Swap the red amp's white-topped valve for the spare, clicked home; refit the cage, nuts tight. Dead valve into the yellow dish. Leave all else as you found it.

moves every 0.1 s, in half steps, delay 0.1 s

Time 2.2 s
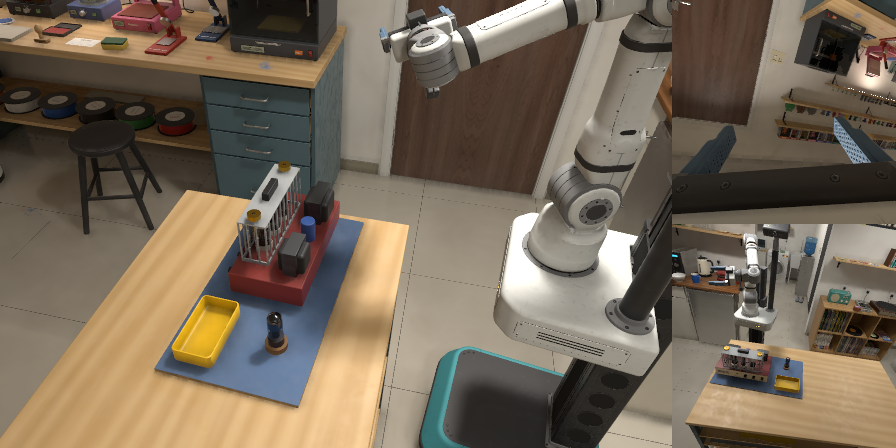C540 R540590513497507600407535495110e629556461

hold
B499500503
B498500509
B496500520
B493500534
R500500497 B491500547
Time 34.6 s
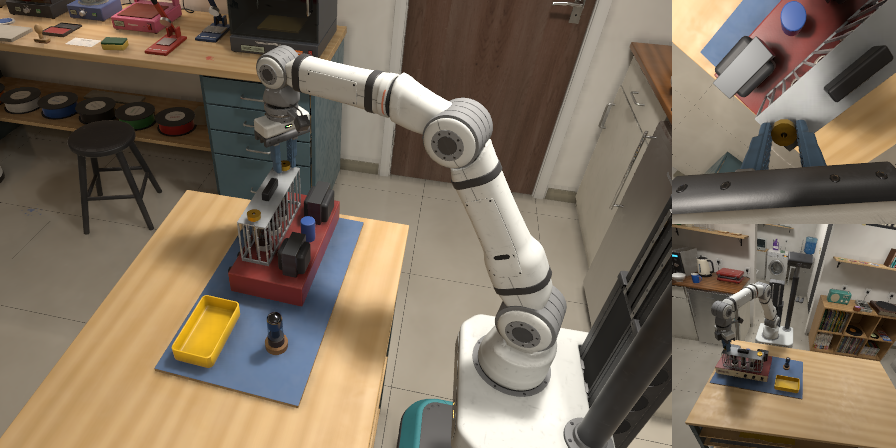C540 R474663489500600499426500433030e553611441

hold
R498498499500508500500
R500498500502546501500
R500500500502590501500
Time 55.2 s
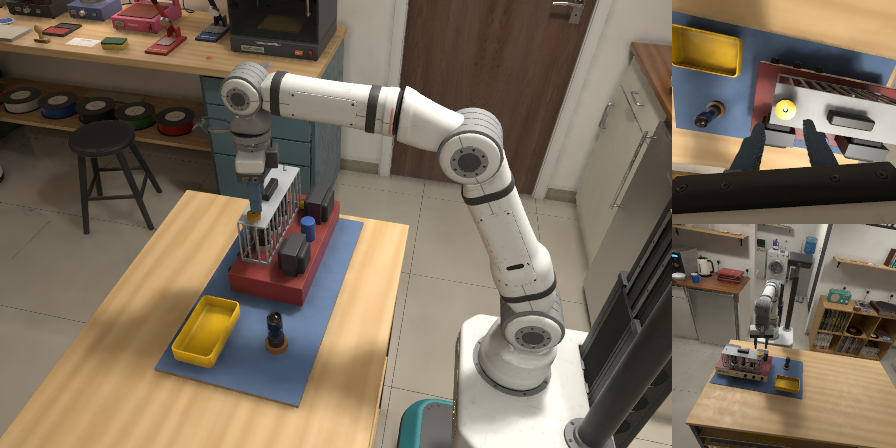C540 R463657446500600500498500600042e552608424

R499538502
hold
hold
R500498500502500501472
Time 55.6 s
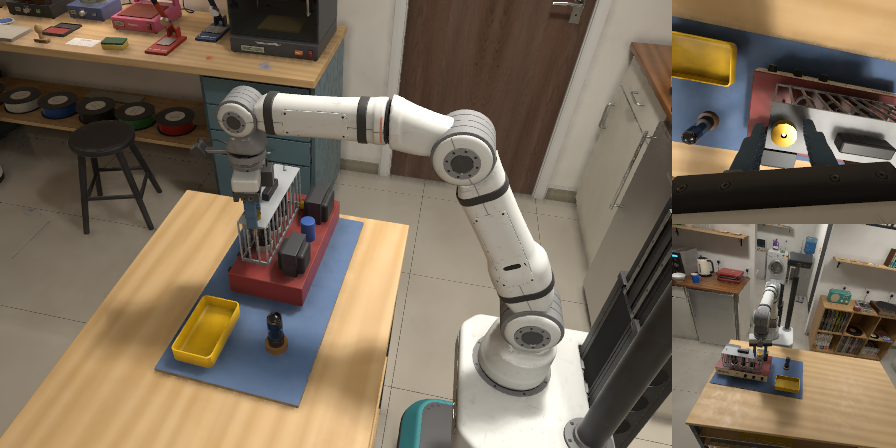C540 R462664446501600500499500600042e552608425

hold
hold
hold
hold
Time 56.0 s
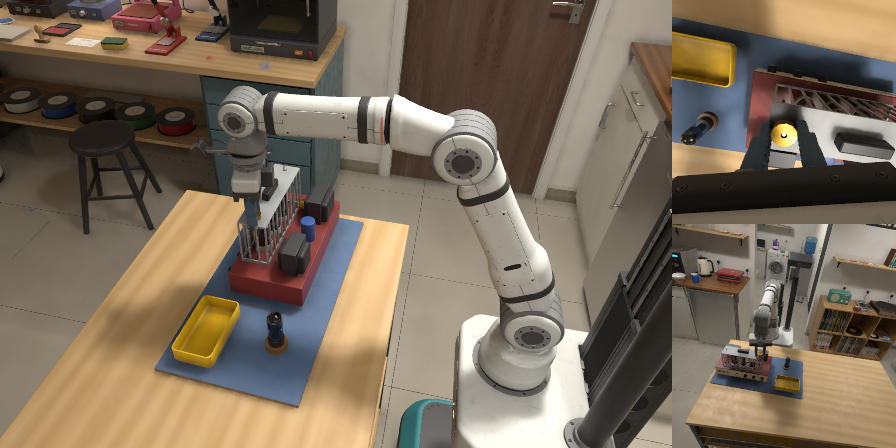C540 R462664446500600500499500600027e552608424

hold
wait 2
R502500501500458500500
R502498501498414499500
R502498501498390499500
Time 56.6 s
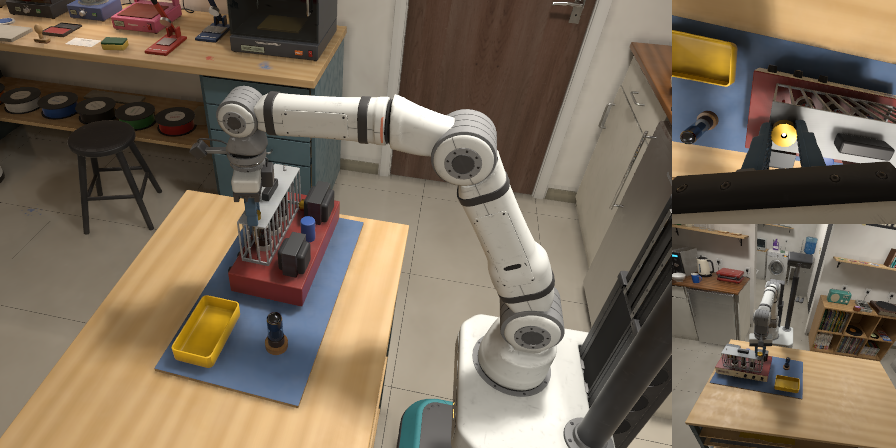C540 R462664446500600500482500598025e552608424

R502498501500388500500
R502498501500390500500
R502498501500390500500
R502498501498388499500
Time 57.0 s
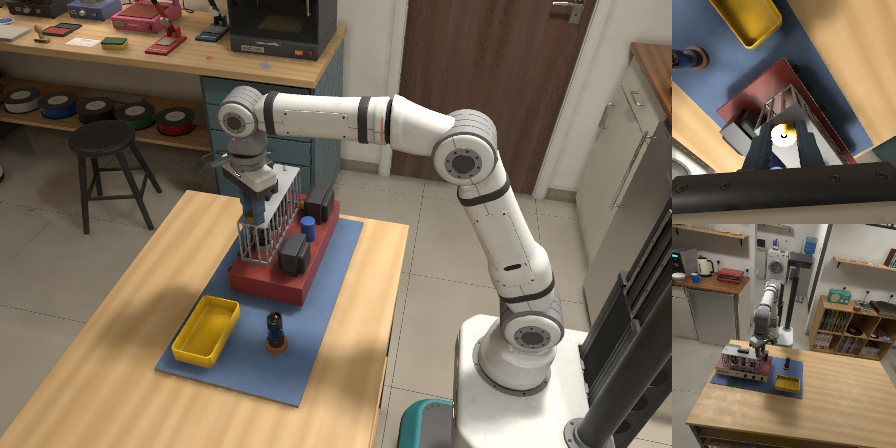C540 R462664446500600500425500566025e552608424

R502500501498388499500
R502500501500388500500
R500500503501390498500
R500498503501390498500
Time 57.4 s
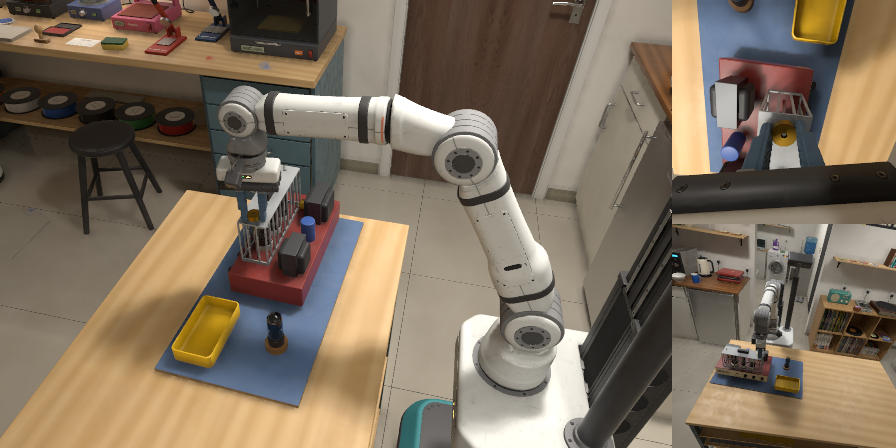C540 R462664446500600500400500495025e552608424

R499498502501390498500
R499498502501388498500
R499500502501396498510
R499500502500432500509
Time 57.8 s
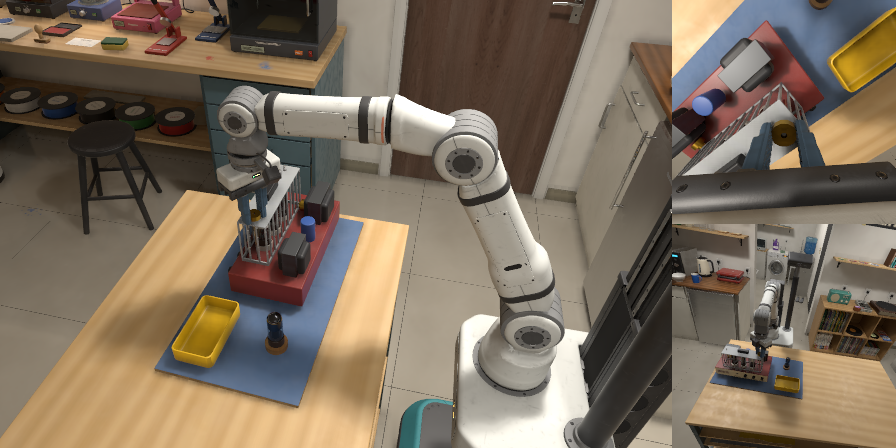C540 R462664446500600500431500428025e552608424

R499500502500470500500
hold
R501498498501508498500
R501500498501548498500
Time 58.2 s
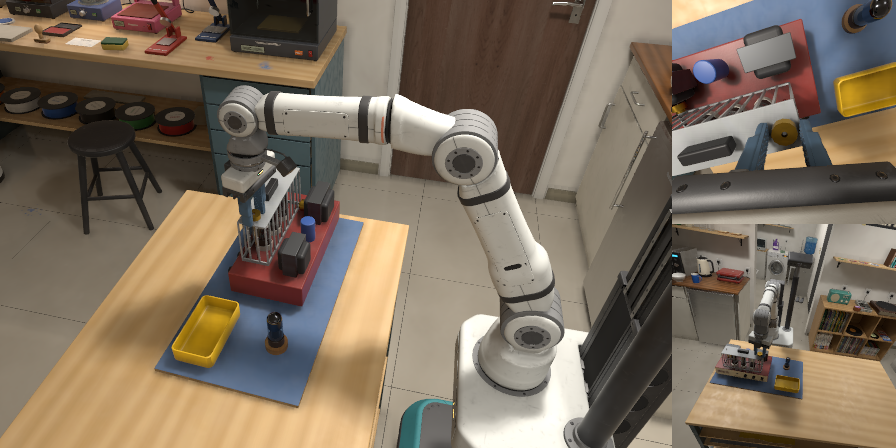C540 R462664446500600500456500410034e552608424

R500500500500590500500
R500500500500614500500
R502498501500620500500
R500500500500622500500
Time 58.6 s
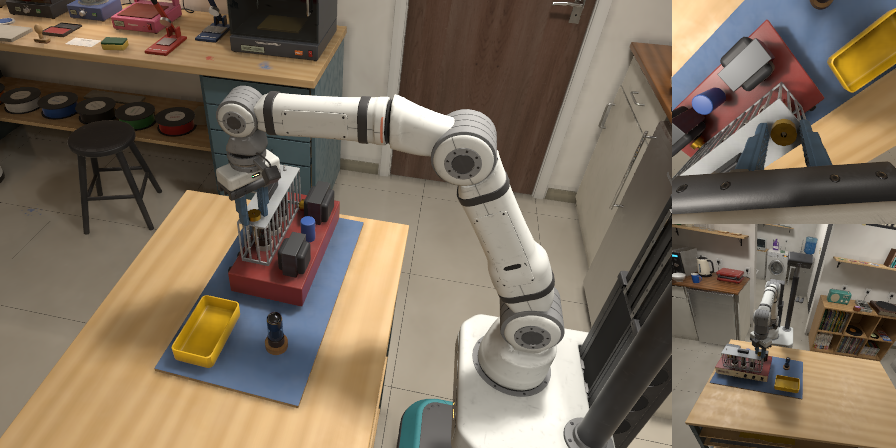C540 R462664446500600500413500451034e552608425

R500500500502622501500
R500500500502620501500
R501498498500620500500
R502498501499620502500
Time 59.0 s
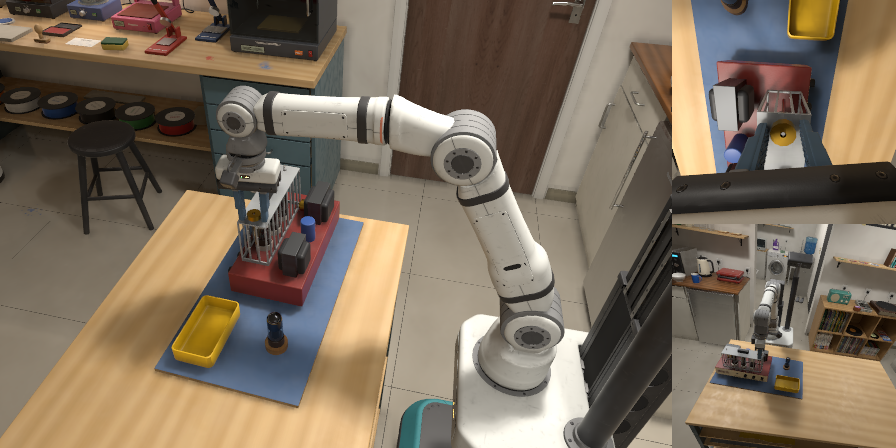C540 R462664446500600500402500521034e552608424

R500500500499622502500
R500500500500622500500
R500500500500620500500
R500500500500620500500
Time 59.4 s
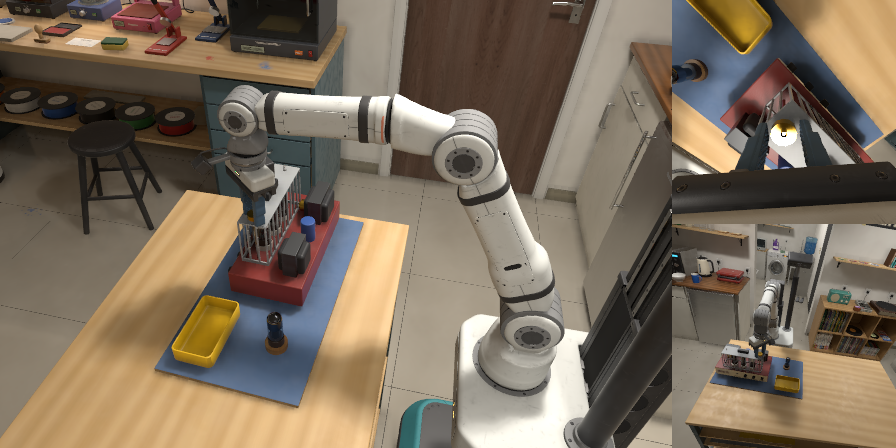C540 R462664446500600500460500592034e552608425

R501500498500620500500
R500498500500622500500
R500500500500622500500
R500500500500622500500
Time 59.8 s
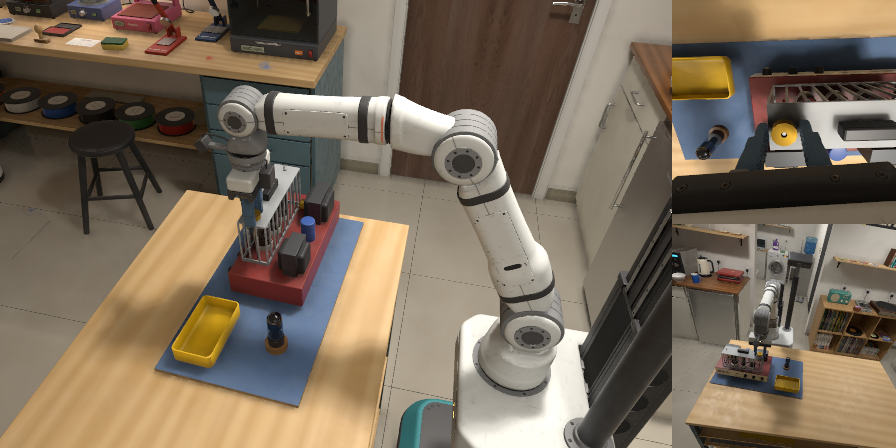C540 R462664446500600500531500595034e552608425

R500500500500620500500
R500498500502620501500
R502500501502620501500
R501498498500620500500
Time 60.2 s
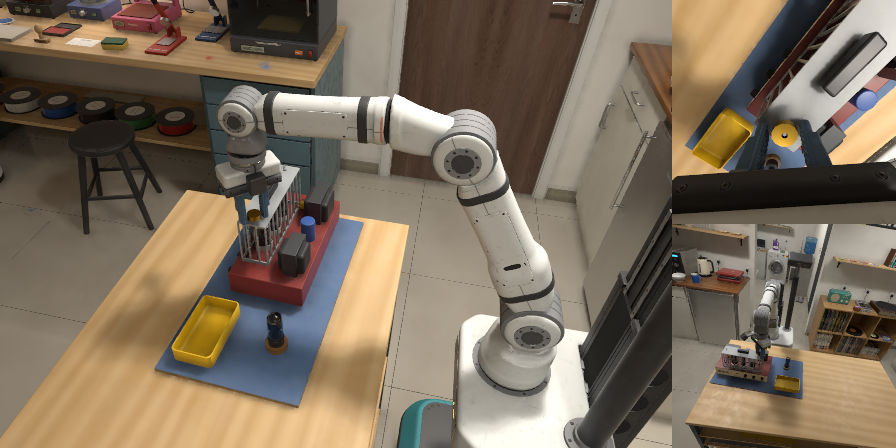C540 R462664446500600500591500541034e552608425

R500500500500620500500
R500500500500622500500
R502500501502622501500
R500498500502620501500
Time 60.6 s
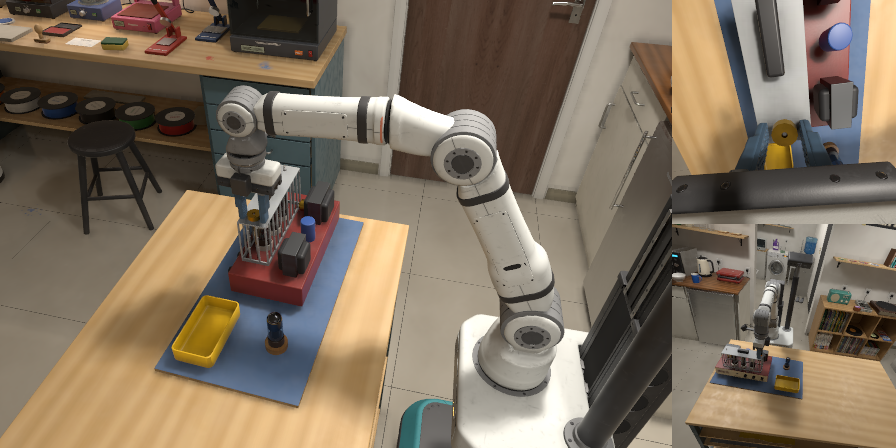C540 R462664446500600500592500461034e552608424

R500500500502620501500
R500500500499620502500
R500500500499614502500
R500498500500576500500
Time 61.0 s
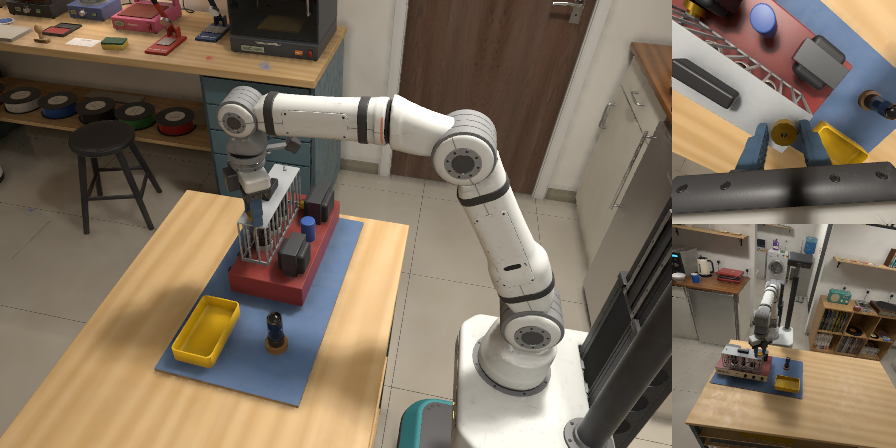C540 R462664446500600500533500406034e552608424

hold
hold
R502500501500500500480
hold
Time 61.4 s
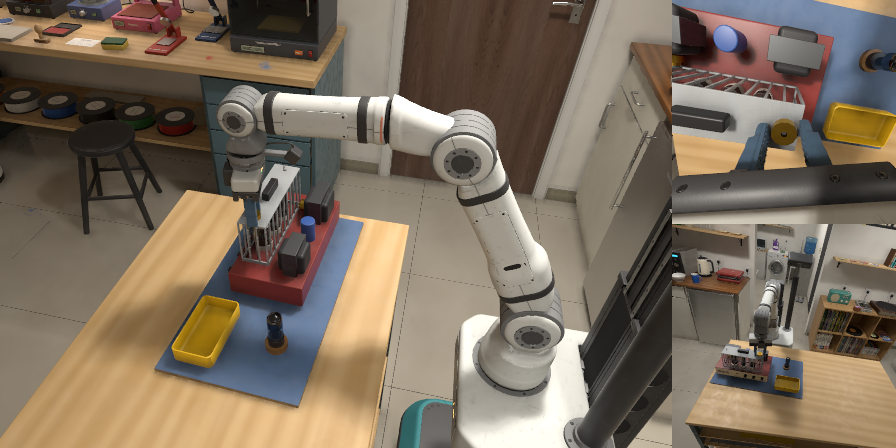C540 R462664446500600500500500400034e552608425

hold
hold
hold
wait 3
R500498500500454500500
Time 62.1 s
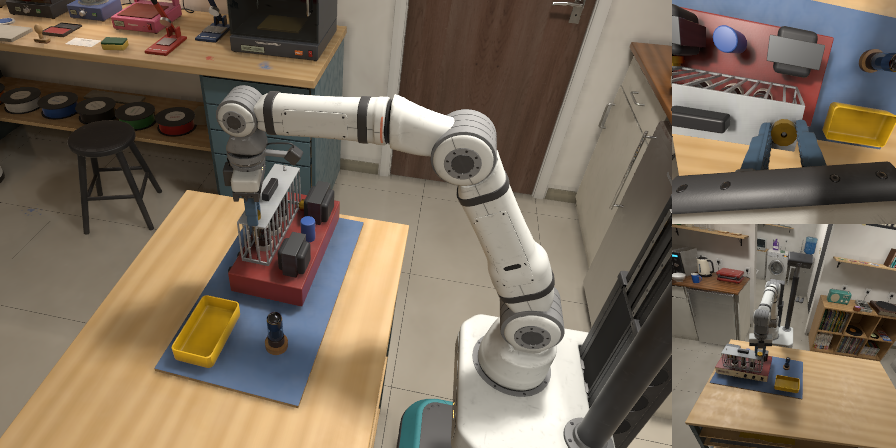C540 R462664446500600500500500400027e552608425

R500498500500408500500
R500498500500380500500
R500498500500380500500
R500498500500380500500
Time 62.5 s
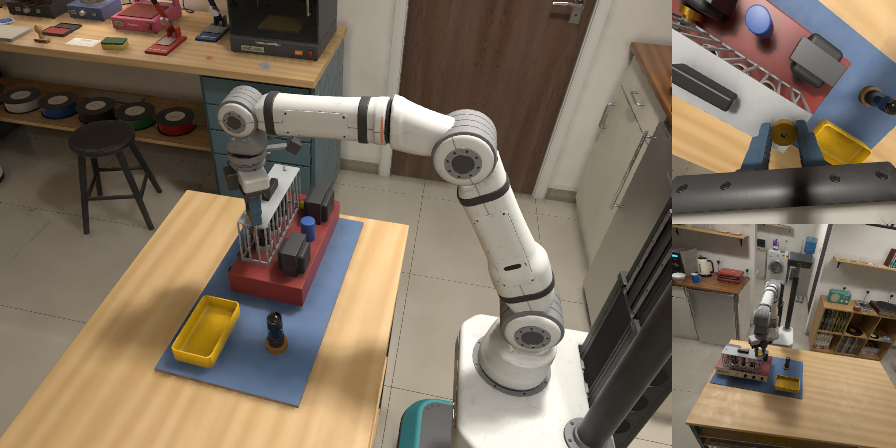C540 R462664446500600500548500412027e552608424

R500498500500380500500
R500498500500378500500
R500498500500378500500
R500498500500378500500
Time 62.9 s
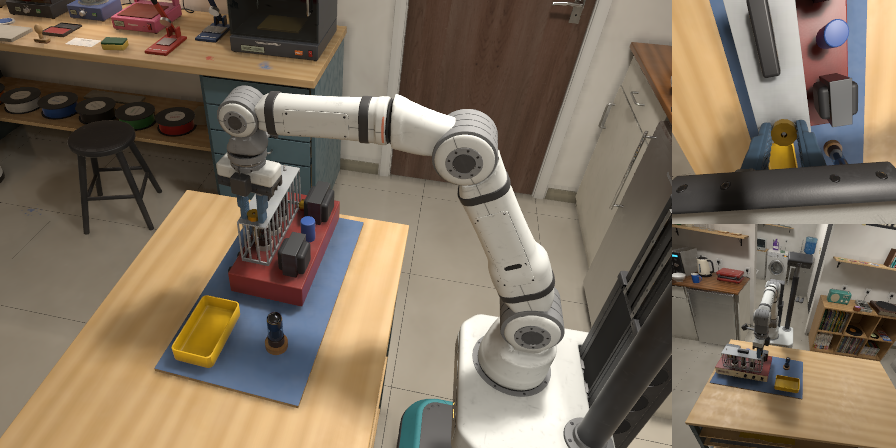C540 R462664446500600500597500476027e553608424

R500498500498380499500
R500498500500380497500
R500498500501378498500
R500498500500378500500
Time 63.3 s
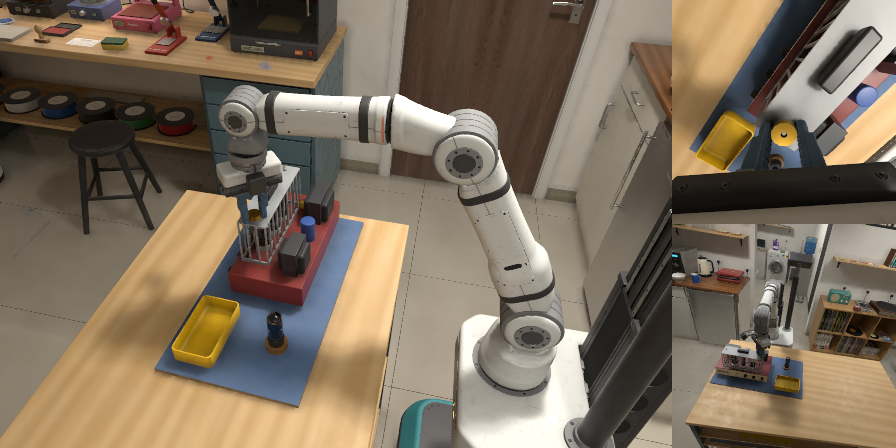C540 R462664446500600500577500564027e552608424

R500498500500380500500
R500498500500380500500
R500500500500380500500
R500500500500378500500
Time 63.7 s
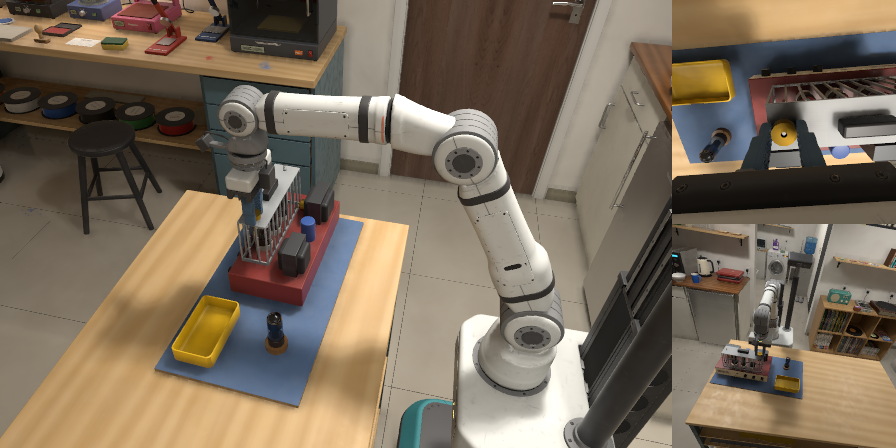C540 R462664446500600500515500599027e552608425

R500498500500378500500
R500500500501378498500
R500500500501380498500
R500500500500380500500
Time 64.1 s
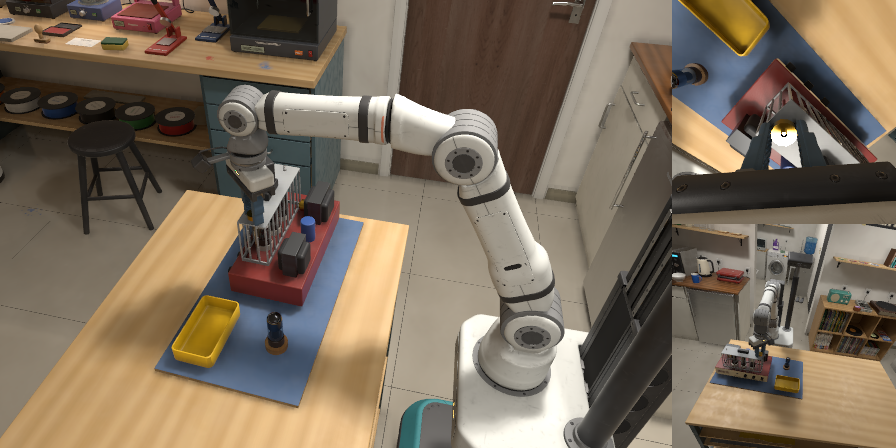C540 R462664446500600500437500577027e552608425

R500500500500380500500
R500500500500378500500
R500500500500378500500
R500500500500378500500
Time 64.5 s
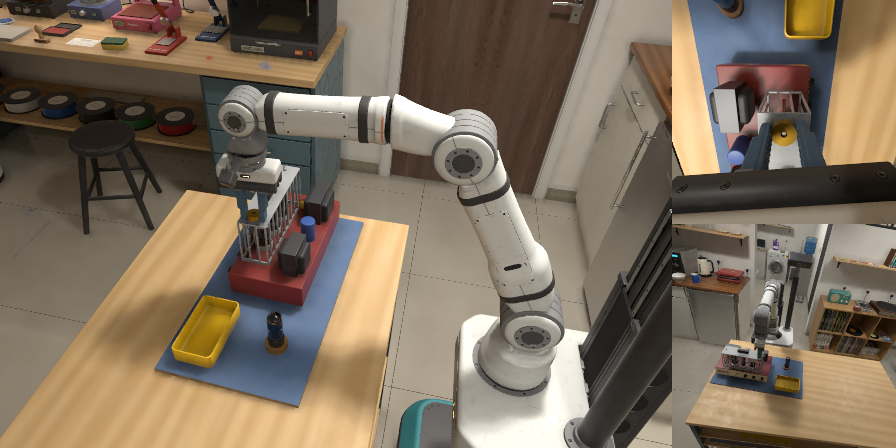C540 R462664446500600500400500495027e552608424

R500500500501380498500
R500500500501380498500
R500500500500386497510
R500500500500424497507
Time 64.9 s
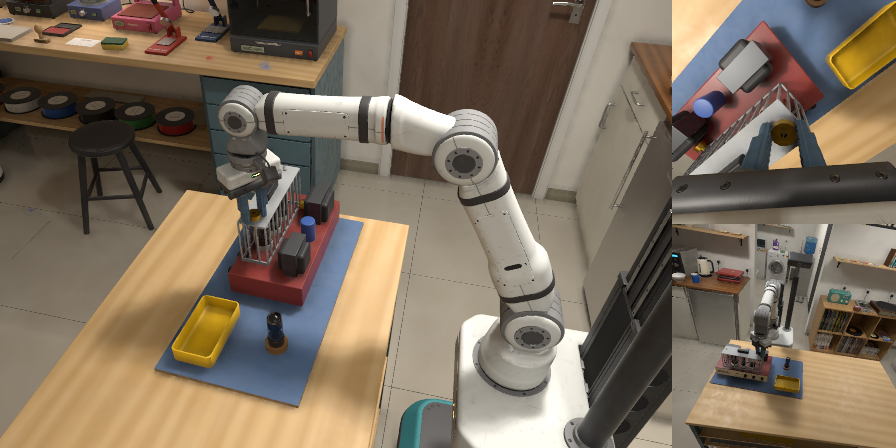C540 R462664446500600500429500430027e552608424

hold
hold
R502498501500508500500
R500498500500546500500
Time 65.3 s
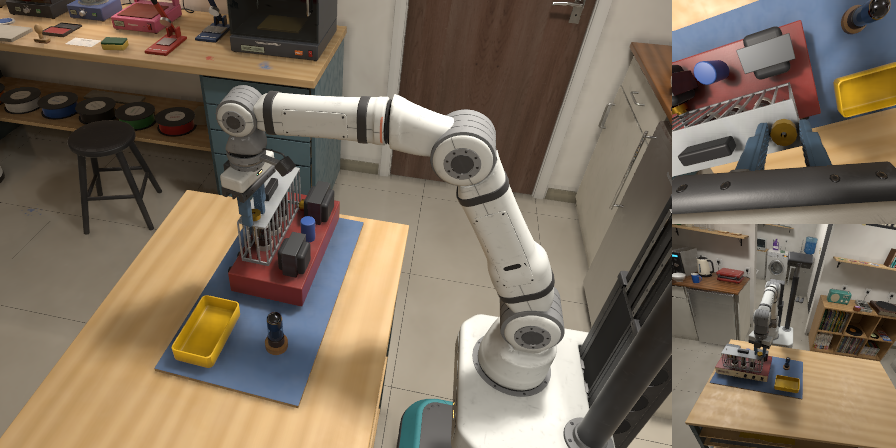C540 R462664446501600500456500410034e552608424

R500498500502590501500
R500500500502616501500
R500500500500620500500
R502500501499620502500
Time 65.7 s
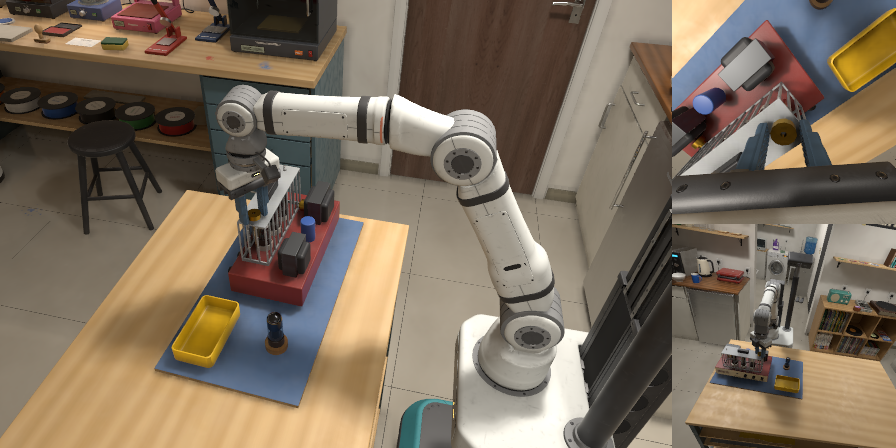C540 R462663446500600500418501443034e552608424

R500500500500620500500
R501498498502622501500
R500500500500622500500
R500500500500620500500
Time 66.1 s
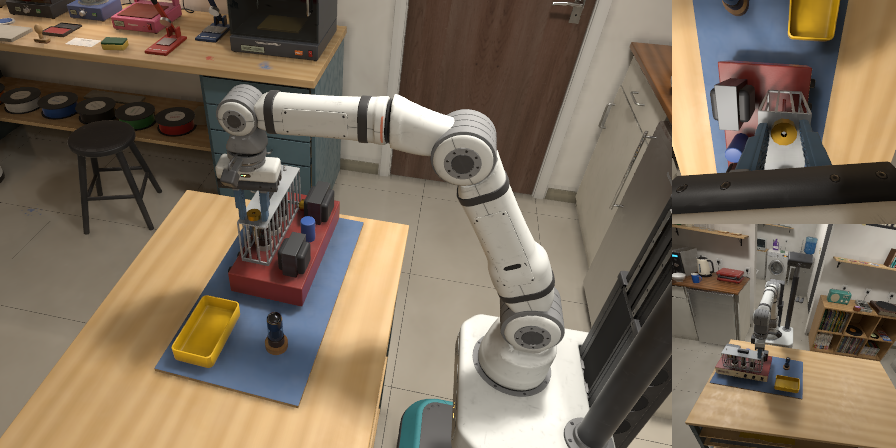C540 R462663446500600500405500532034e552608425

R502500501500620500500
R500500500500620500500
R501498498500622500500
R500498500500622500500
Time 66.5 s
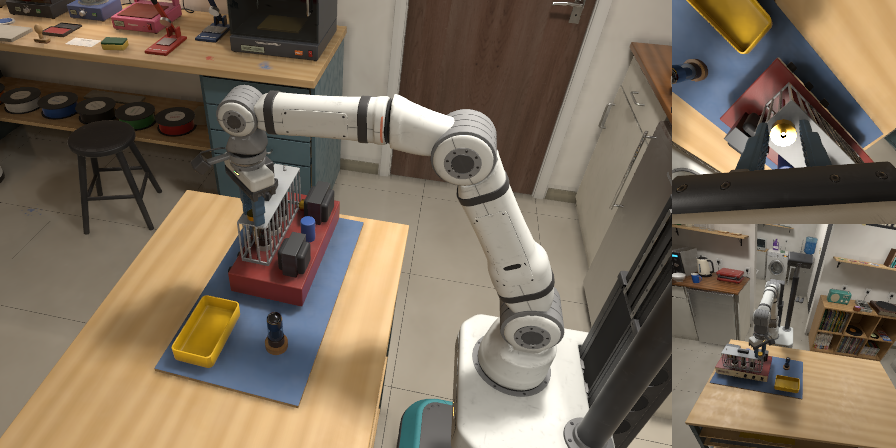C540 R462664446500600500450500587034e552608425

R500500500500620500500
R500500500502620501500
R500500500502622501500
R500500500500622500500
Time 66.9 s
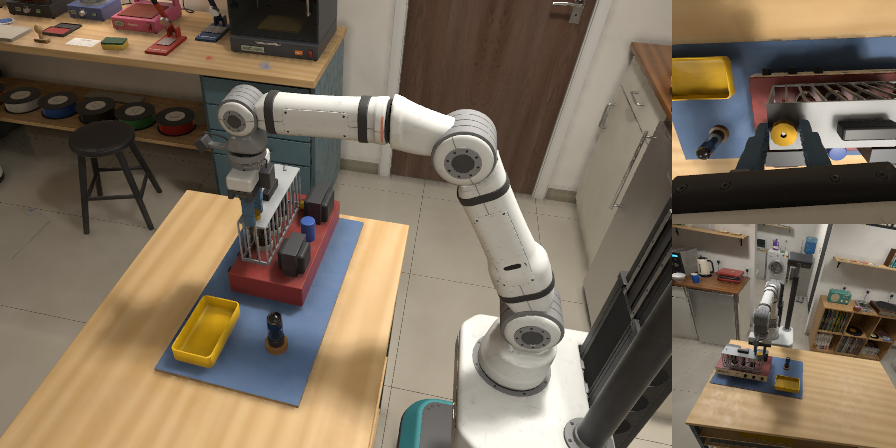C540 R462663446500600500541500591034e552608424

R500500500499620502500
R500500500500620500500
R501498498500620500500
R500500500500622500500
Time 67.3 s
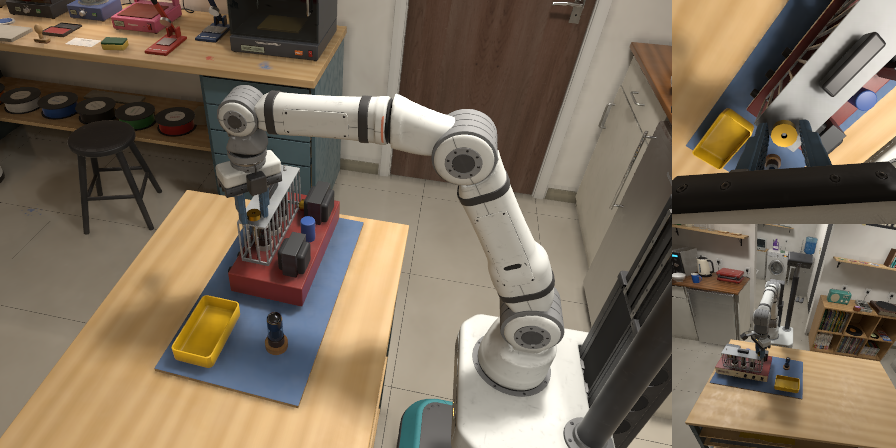C540 R462663446500600500591500541034e552608424

R502500501502622501500
R502500501502620501500
R500498500502620501500
R500498500499620502500
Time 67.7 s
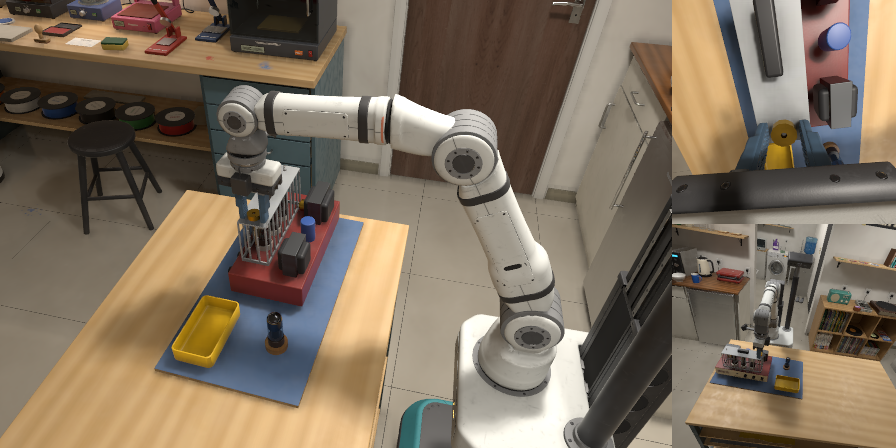C540 R462664446500600501592500460034e552608424

R500500500499620502500
R500500500500622500500
R500500500500614500500
R500500500500574500500
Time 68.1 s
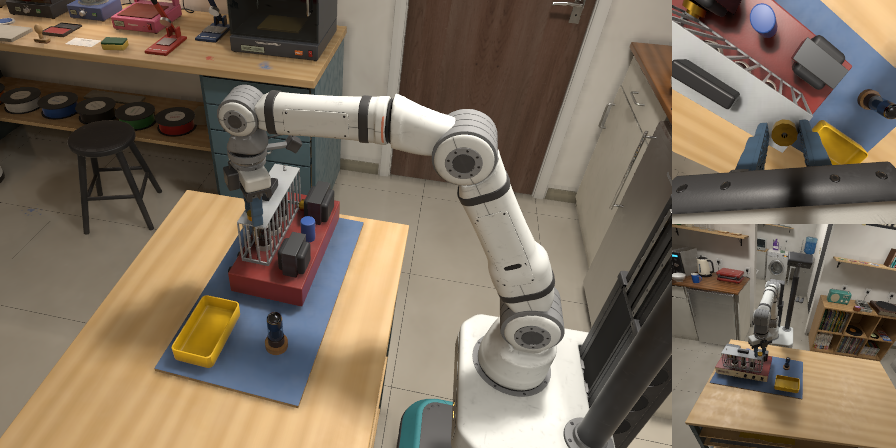C540 R462663446500600500532500405034e552608425

R502500501500532500500
hold
R500500500500500500480
R501498498
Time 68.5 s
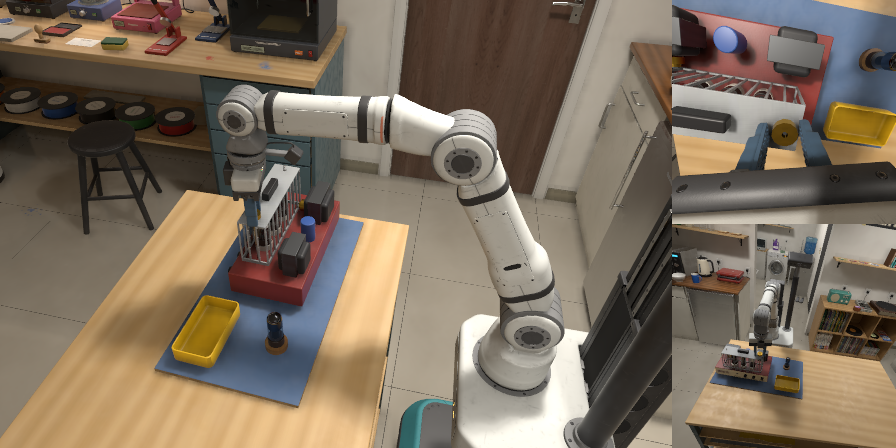C540 R462664446500600500499500400034e552608425

hold
hold
hold
hold
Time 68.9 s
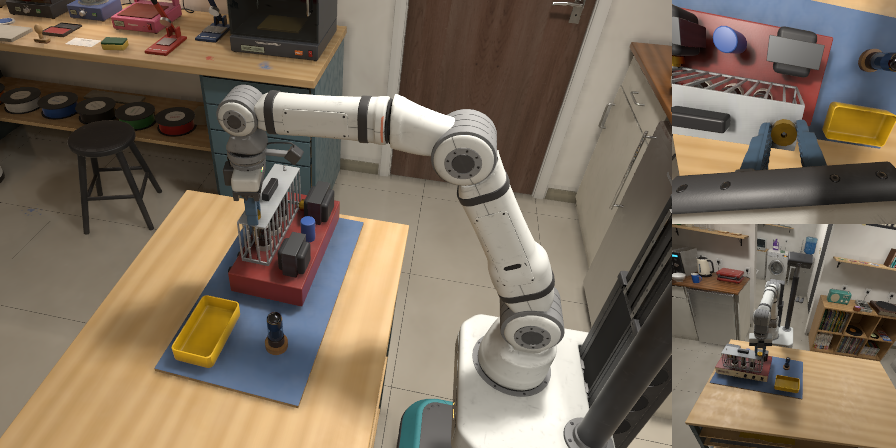C540 R462663446500600500499500400027e552608425

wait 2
R500500500500454500500
R500500500500408500500
R500500500500380500500
R500500500500380500500
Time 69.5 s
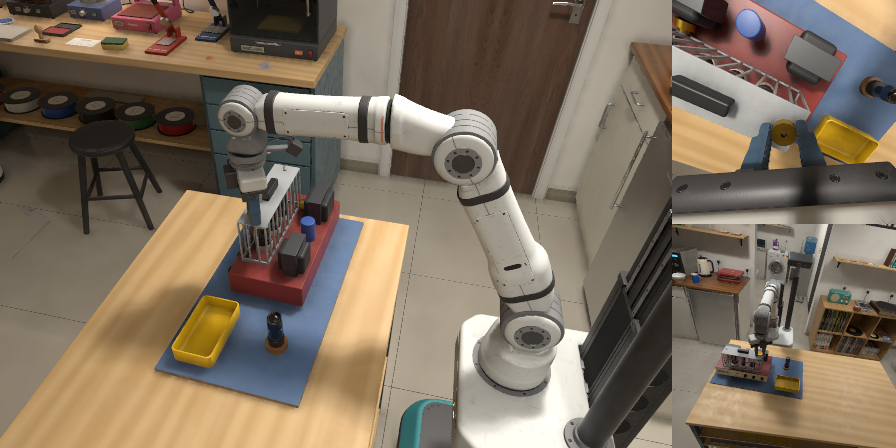C540 R462663446500600500547500412027e552608424

R500500500500380500500
R500500500500378500500
R500500500500378500500
R500500500500380500500
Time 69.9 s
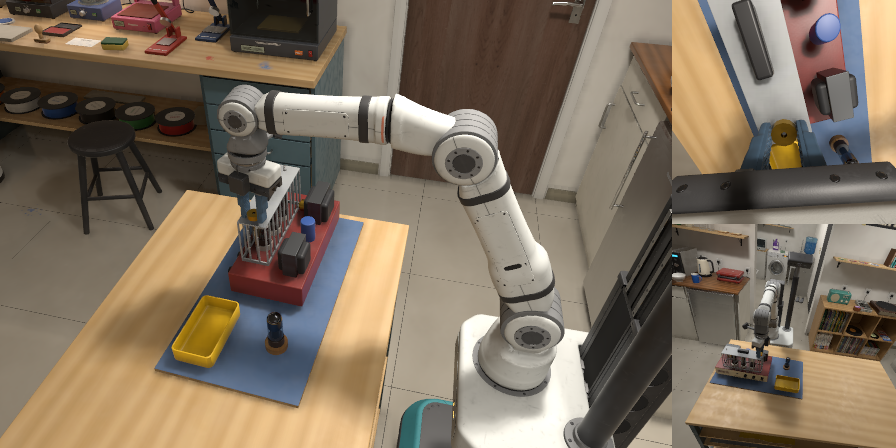C540 R462663446500600500597500476027e552608424

R500500500500380500500
R500500500500378500500
R500500500500378500500
R500500500501380498500
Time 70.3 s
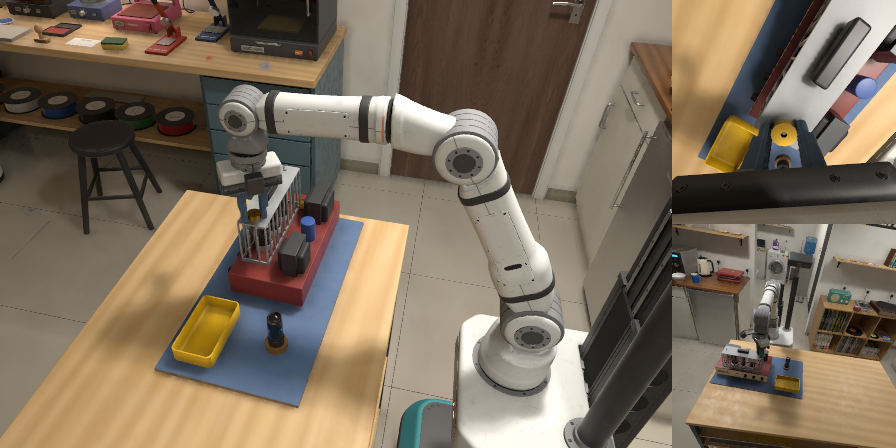C540 R462663446499600500588501547027e553608424

R500500500501380498500
R500500500501378498500
R500500500501378498500
R500500500501378498500
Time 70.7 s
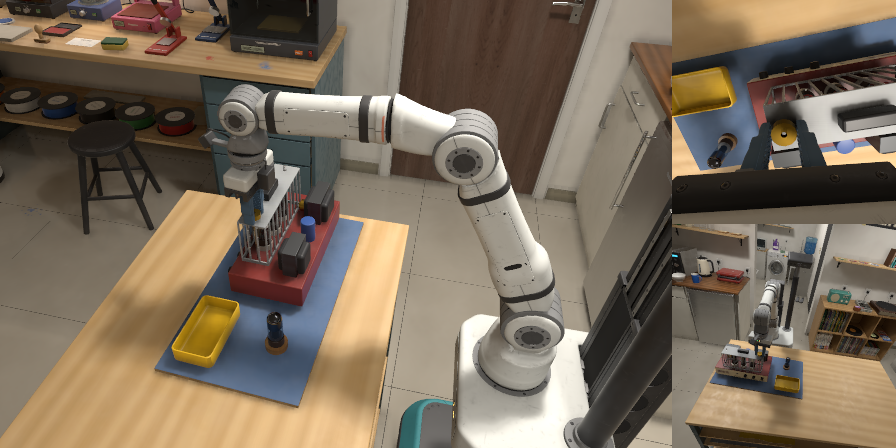C540 R462663446499600500525501597027e553608425

R500500500501380498500
R500500500501380498500
R500500500500380500500
R500500500500378500500
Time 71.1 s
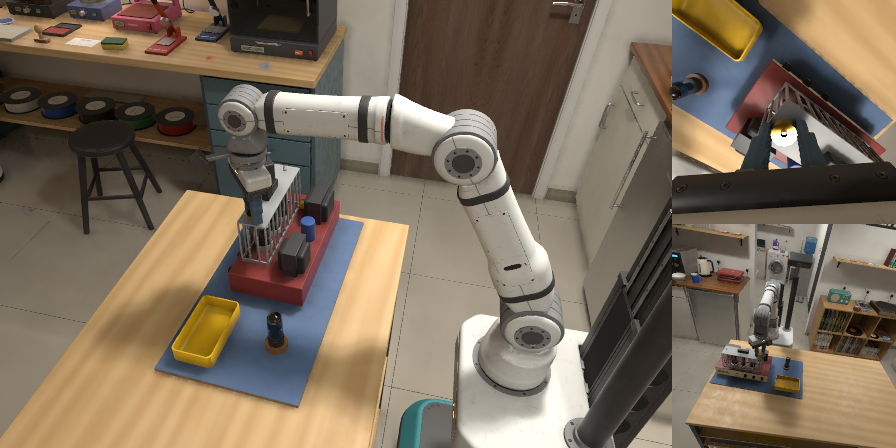C540 R462663446500600500445500584027e552608425

R500500500500378500500
R500500500500378500500
R500500500500380500500
R500500500501380498500
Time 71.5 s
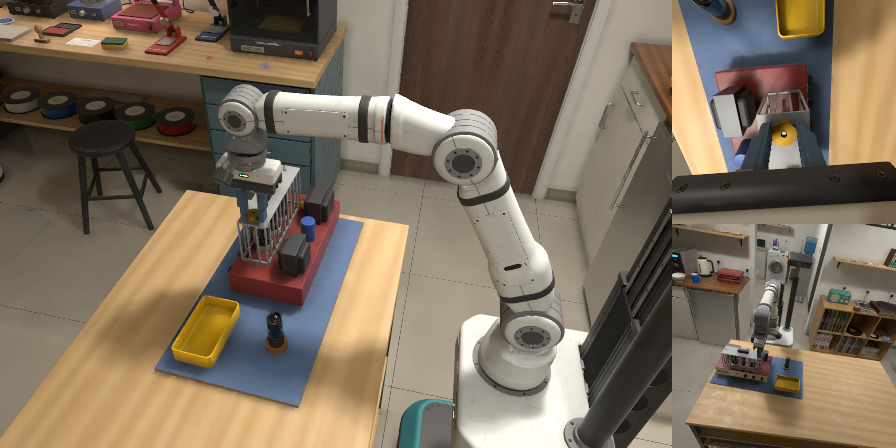C540 R462663446500600500401500515027e552608425

R500500500501380498500
R500500500501378498500
R500500500498378499500
R500500500500386497510
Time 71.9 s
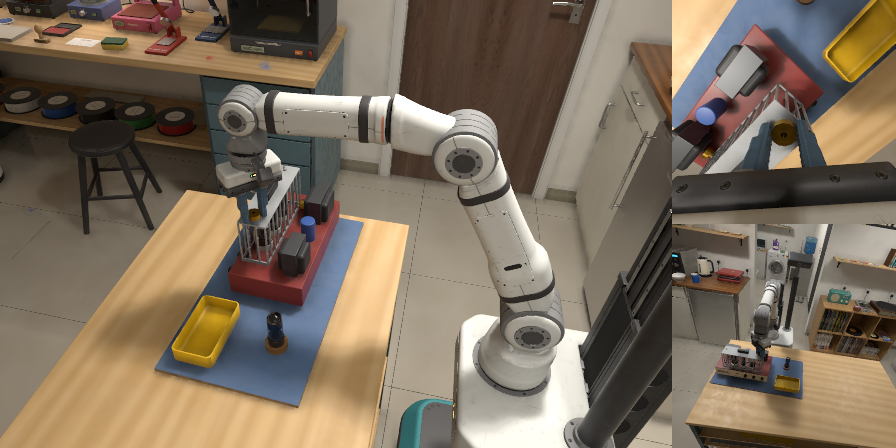C540 R462663446500600500422500437027e552608424

R500500500501426498507
R500500500500468500500
hold
R502498501500508500500
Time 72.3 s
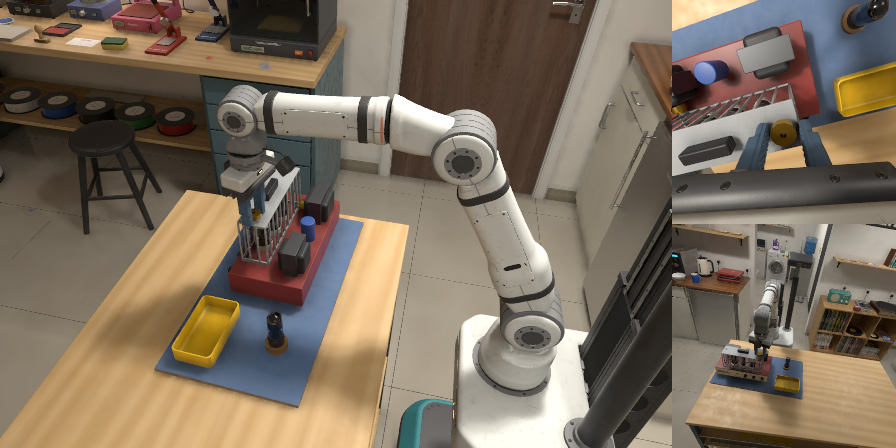C540 R462663446500600500456500410034e552608424

R500500500500548500500
R500498500500590500500
R500500500500614500500
R500500500500620500500
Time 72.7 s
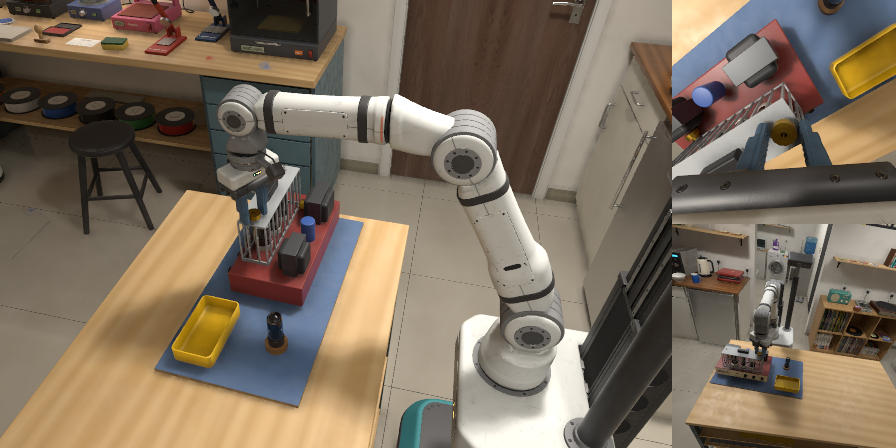C540 R462663446500600500425500434034e552608425

R500500500502622501500
R500500500502622501500
R500500500500620500500
R500500500500620500500
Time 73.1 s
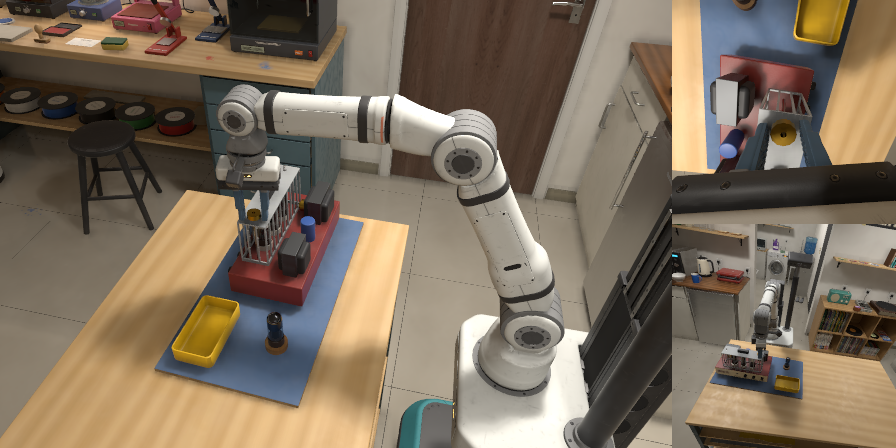C540 R462663446500600500402500522034e552608424

R502498501500620500500
R501498498500622500500
R501498498500622500500
R500500500500620500500
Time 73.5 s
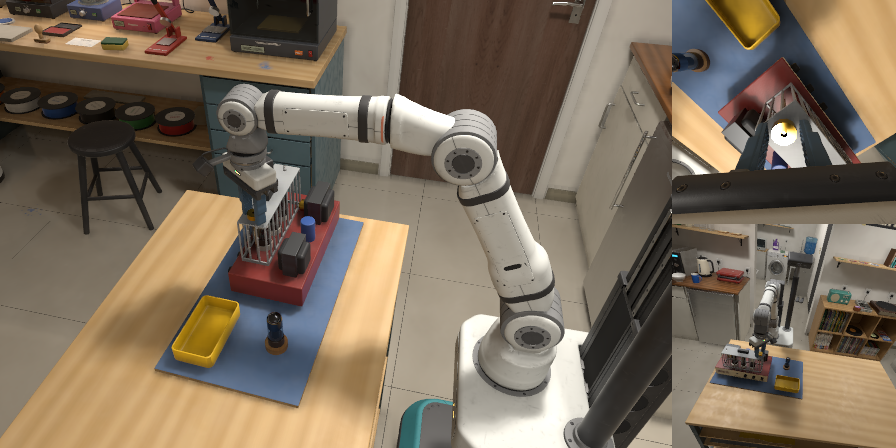C540 R462663446500600500442500581034e552608425

R500500500500620500500
R502500501502620501500
R500500500502622501500
R500500500500622500500
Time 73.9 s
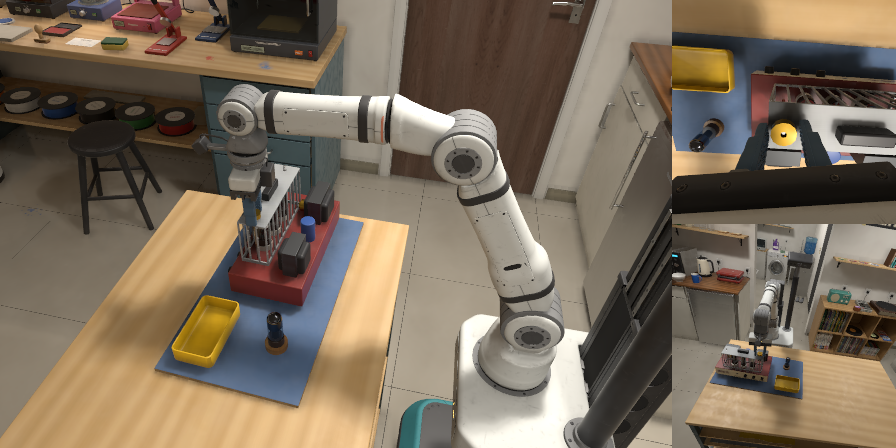C540 R462663446500600500521500598034e552608425

R500500500499622502500
R500500500500620500500
R500498500500620500500
R500498500500620500500
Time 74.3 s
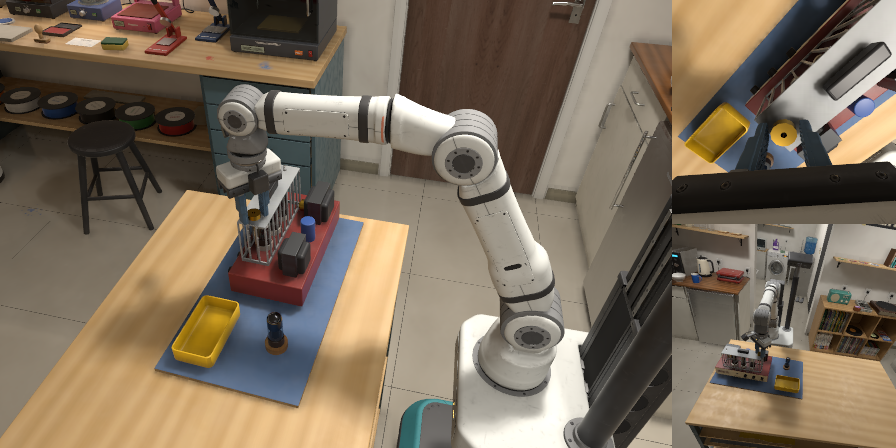C540 R462663446500600500591500541034e552608425

R502500501502620501500
R503500500502620501500
R500500500502622501500
R499500502499622502500
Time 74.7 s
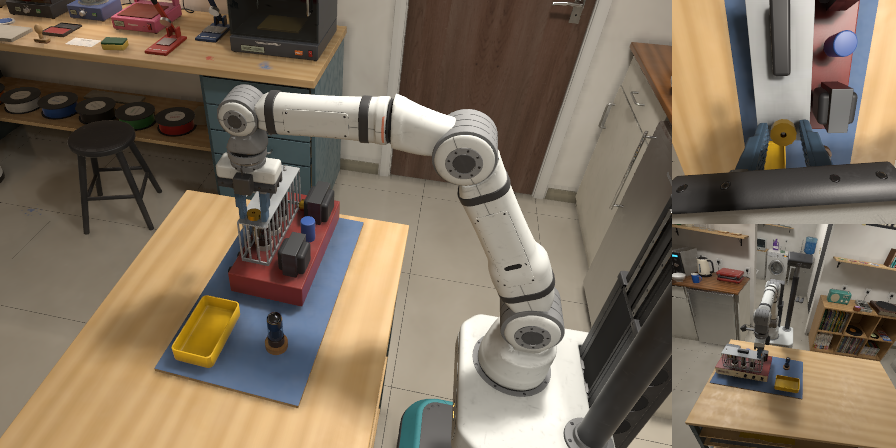C540 R462663446500600500595500470034e552608424

R500500500499620502500
R500500500500620500500
R500498500500620500500
R500500500500614500500
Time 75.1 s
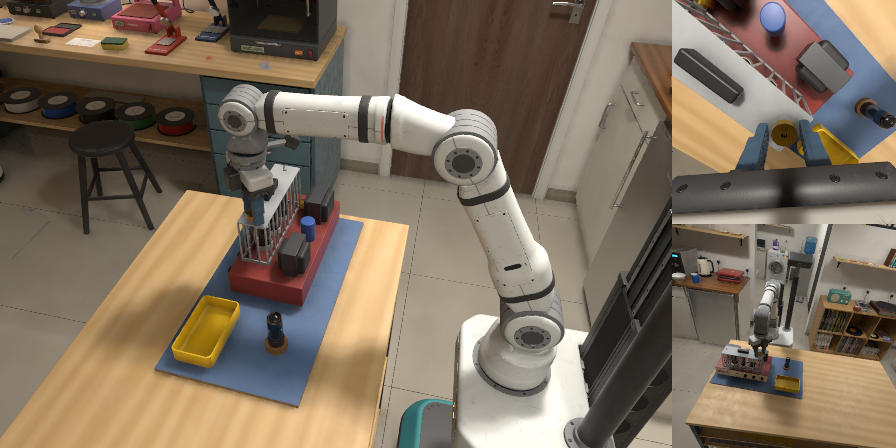C540 R462663446500600500542500409034e552608425

R503500500502576501500
R501500498
hold
R499498502500500500480
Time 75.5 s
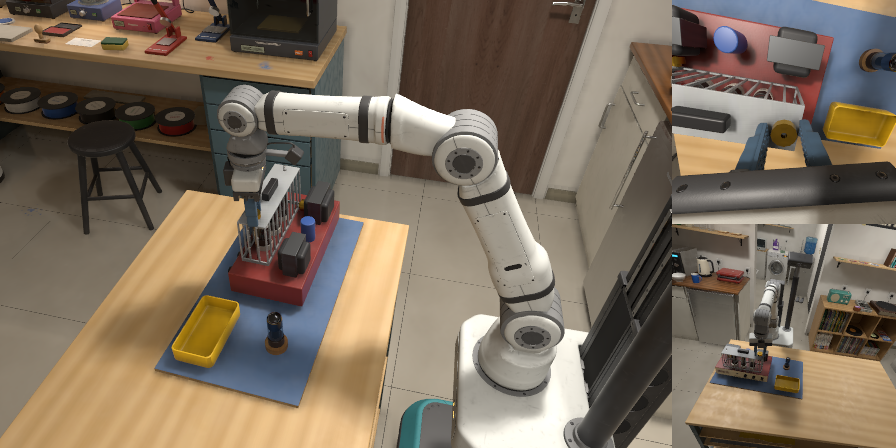C540 R462663446500600501499501400034e552608424

hold
hold
hold
hold
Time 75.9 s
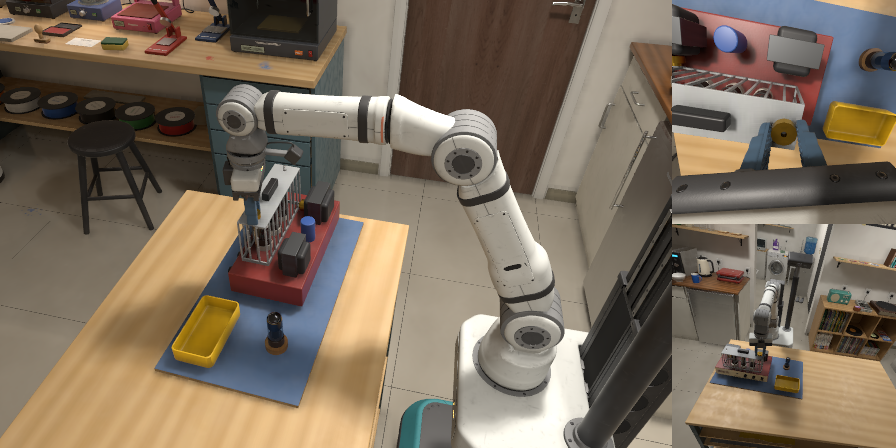C540 R462663446500600500499500400027e552608424

hold
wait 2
R502500501500454500500
R500500500500406500500
R500500500500380500500
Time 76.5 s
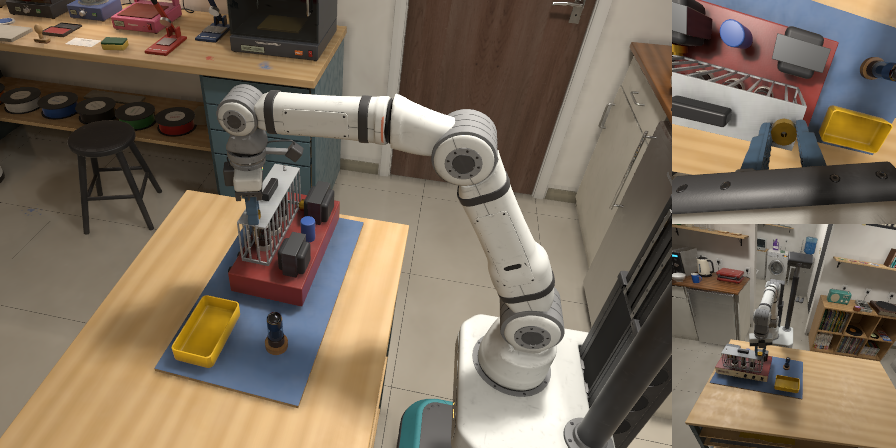C540 R462663446500600500518500402026e552608424

R502500501500380500500
R502500501498380499500
R502500501500378497500
R502500501501378498500
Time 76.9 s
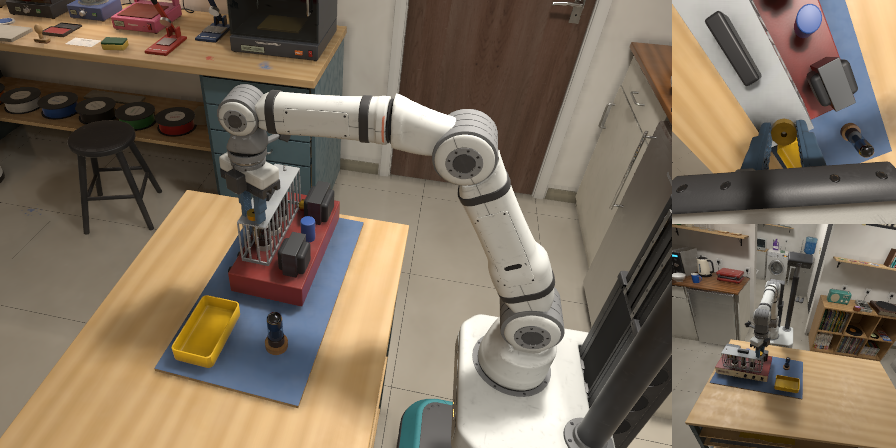C540 R462663446499600500585500447026e553608424

R500500500501380498500
R500500500500380500500
R500500500498378499500
R500500500501378498500
